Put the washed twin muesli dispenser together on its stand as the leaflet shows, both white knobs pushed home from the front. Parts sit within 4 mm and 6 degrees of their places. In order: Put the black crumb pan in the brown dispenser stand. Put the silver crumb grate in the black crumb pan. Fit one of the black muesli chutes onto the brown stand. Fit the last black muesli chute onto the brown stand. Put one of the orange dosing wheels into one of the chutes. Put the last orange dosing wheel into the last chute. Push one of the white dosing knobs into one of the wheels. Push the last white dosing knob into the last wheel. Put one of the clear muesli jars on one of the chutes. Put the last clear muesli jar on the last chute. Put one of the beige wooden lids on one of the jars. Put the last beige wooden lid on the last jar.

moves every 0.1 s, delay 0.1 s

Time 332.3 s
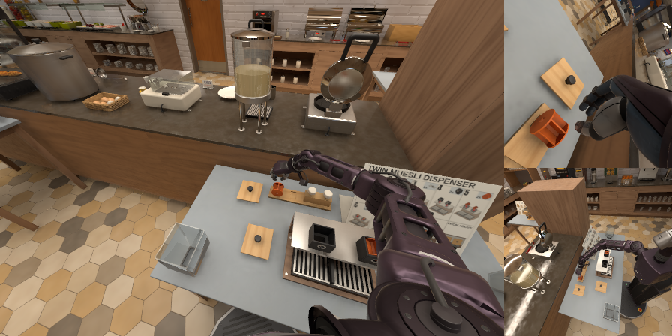C546 R528647375507596526403500525015t512525604i520553606m506553605r491534556l482533550e574583303 E486546

R502517503
R500509501
hold
R499500499
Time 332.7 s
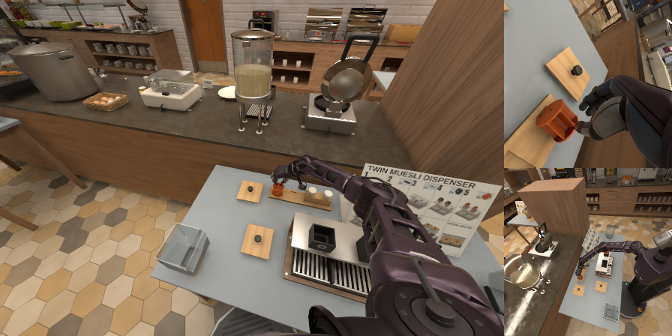C546 R529654376507596527404500526015t512525604i520553606m506553605r491534556l482533550e572586304 E486546

hold
hold
R500506499
R500514498
R499518498
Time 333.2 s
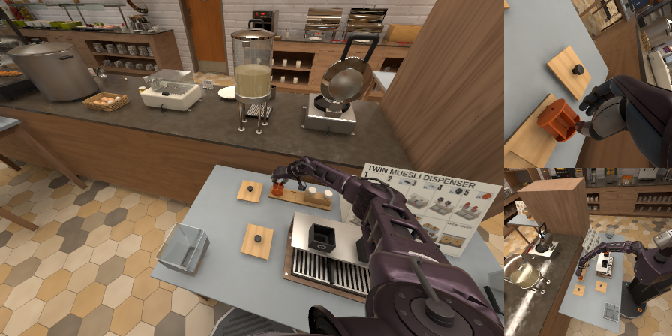C546 R530656376507596527404500526015t512525604i520553606m506553605r491534556l482533550e570588304 E486546

R498517498
R499514499
R499510499
R500505499
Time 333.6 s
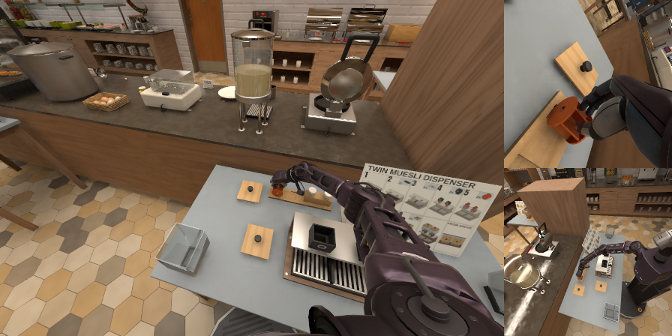C546 R529662376507596527404500526015t512525604i520553606m506553605r491534556l482533550e567591303 E486546

hold
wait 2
Rt500505500i500494500m500495500
hold
Rt500505500i500494500m500495500
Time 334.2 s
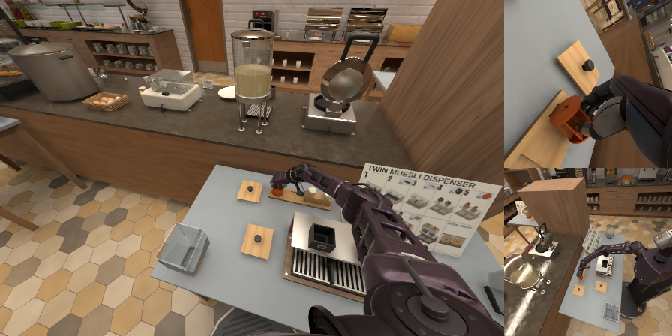C546 R530663376507596527404500526011t512527604i520550606m506551605r491534556l482533550e567592303 E486546

Rt500505500i500493500m500494500
Rt500504500m500495500
Rt500504500m500495500
R499497499t500503499i499496499m499498499
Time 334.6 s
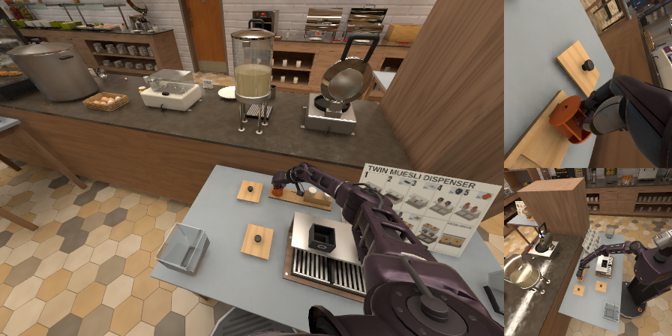C546 R530663376507596527404500526001t512531605i521545606m506545606r491534556l482533550e567591303 E486546

R500493499t501509497i498494498m499497498r500500498l501500499
R500487499t502515494i497492497m499495496l501500498
R499480499t502516494m499493496r500500497
R499476499t502516494i498491497m499492496l501500498
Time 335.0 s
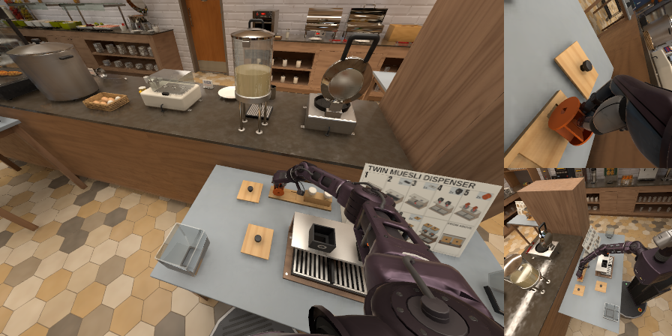C546 R530660376507596527404500526000t512533604i520543606m505545605r492534554l482533548e569589303 E486546

R499477499r500500498l501500498
R500484499r500500498
R499491499i498493497r500500498l500500498
R499497499
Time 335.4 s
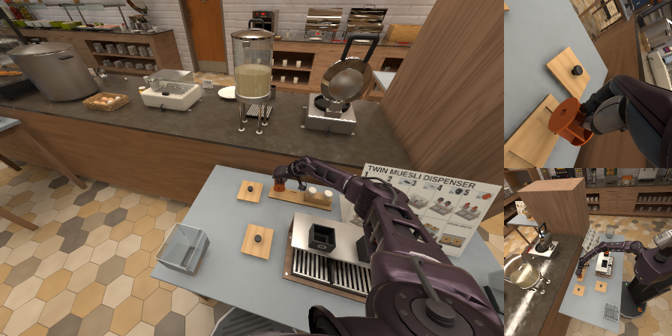C546 R530652376507596527404500527000t511532605i521542605m504544605r492534552l483533546e573585303 E486546

Rr500500498l500500498
hold
B499501500
Ri498495498r500501498l500501499 B491505501
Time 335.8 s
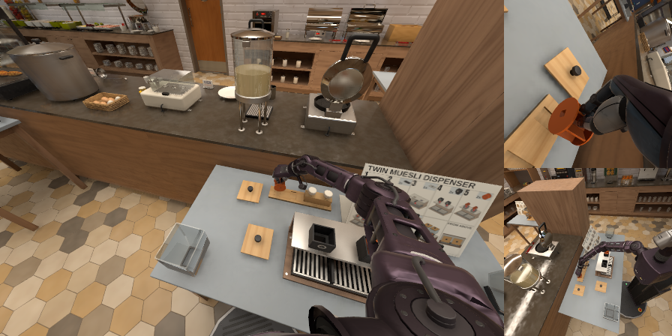C546 R530652376507596527404500526000t511532605i520541605m504544605r492533550l482533544e573585303 E486546

B479512501
B467518502
B462521502
B466519502
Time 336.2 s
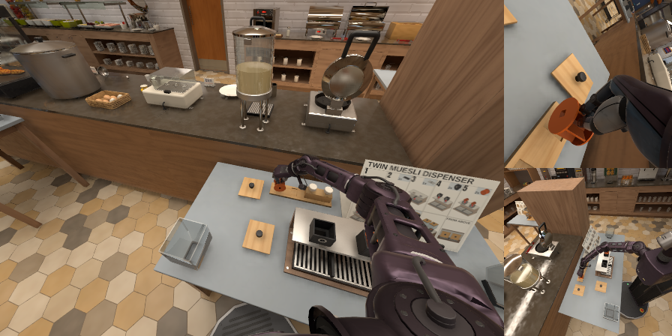C546 R529652375507596527404500526000t511532605i520541605m504544605r492534548l482534543e572585300 E486546

B479512501
hold
hold
hold
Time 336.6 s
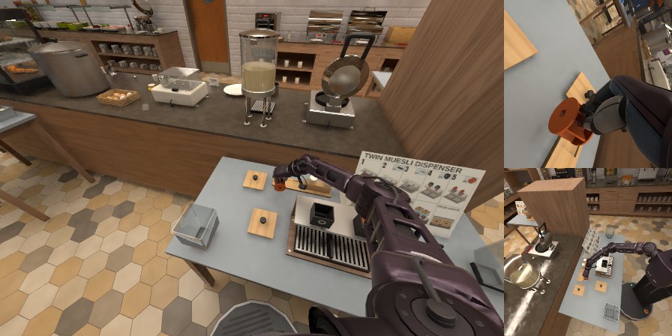C546 R530652377507596527404500526000t511532605i520541605m504544605r492534548l482534543e573586305 E486546

hold
Rt504517493r500501499l500501499
hold
hold
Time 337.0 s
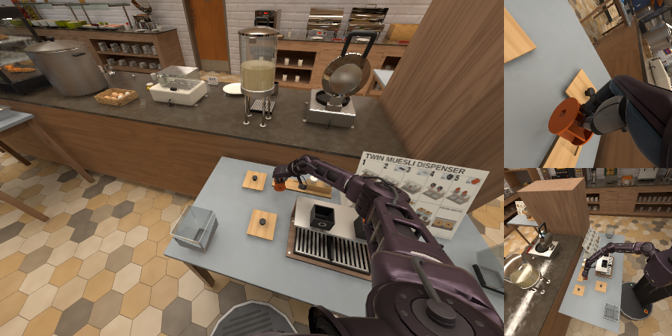C546 R530652376507596527404500526000t511532605i520541605m504544605r492535548l482534543e573585304 E486546

hold
hold
hold
R499491492502498502500
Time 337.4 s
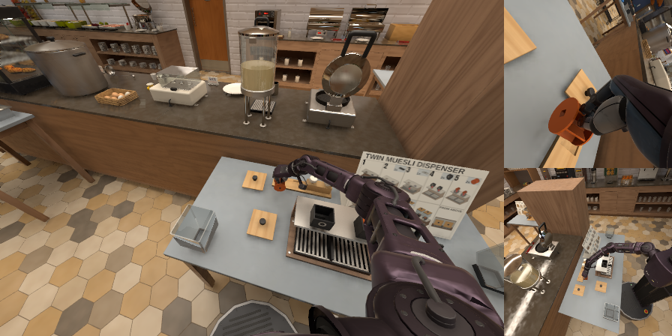C546 R530652376507596527404500526000t511532604i520541605m504544605r492535547l482535543e573585303 E486546

R498482485504495504500
R497472482508494508500
R495466484511495510500
R494462487513497512500
